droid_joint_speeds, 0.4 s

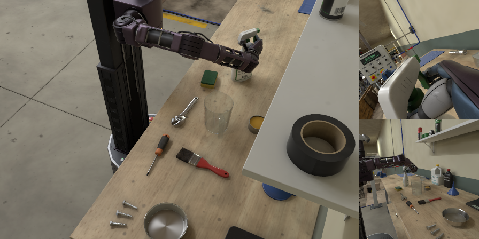R joints 100 9 -131 62 -143 -56 -42, 510 136 213, -69 66 -30, 66 74 8, 68, tips 13 -1 105, 17 86 105, 3 73 105, -11 73 102, -23 68 93. Torso joints 718. Camera 822 -1199 1187, -29 60 -75, 90 44 -1

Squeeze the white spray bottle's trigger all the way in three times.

[-0.01, -0.01, -0.01, -0.04, -0.01, -0.03, 0.03, 0.53, 0.003, 0.088, 0.000, -0.001, -0.042, 0.009, 0.000, -0.004, -0.001, 0.000, 0.017, 0.000, -0.001, 0.029, -0.001, 0.000]
